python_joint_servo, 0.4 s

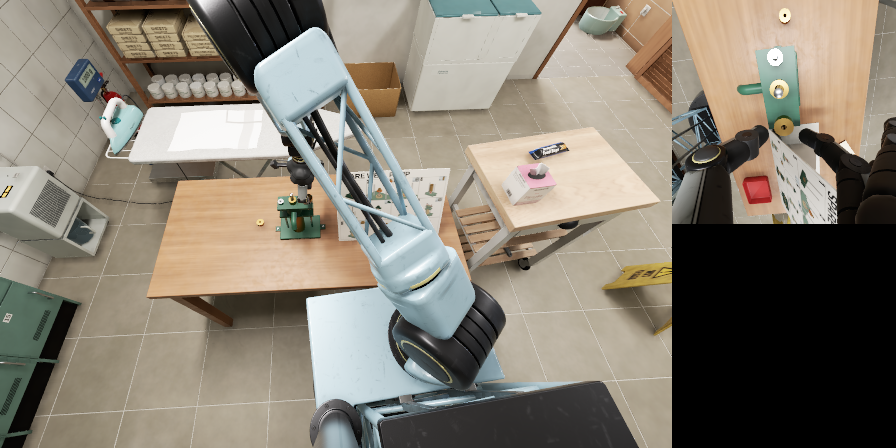R joints -40 43 -24 115 35 29 6, 608 207 1062, 0 0 -100, 97 -26 0, 40, tips 0 -33 176, 30 125 157, 0 31 178, -30 124 157. Torso joints 747. Base. Camera 6 194 1880, 49 -7 -87, -15 -99 0
arm.servo_j([-0.702, 0.747, -0.418, 2.015, 0.605, 0.498, 0.105])
arm.gripper.move(0.040)
arm.move_thumb(0.000, -0.033, 0.176)
arm.move_index(0.030, 0.125, 0.157)
arm.move_middle(0.000, 0.031, 0.178)
arm.move_ring(-0.030, 0.124, 0.157)
torso.move(0.747)
base.move(0.000, 0.000, 0.000)

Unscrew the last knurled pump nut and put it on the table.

arm.servo_j([-0.677, 0.783, -0.384, 2.011, 0.626, 0.461, 0.088])
arm.gripper.move(0.035)
arm.move_thumb(0.000, -0.029, 0.176)
arm.move_middle(0.000, 0.027, 0.178)
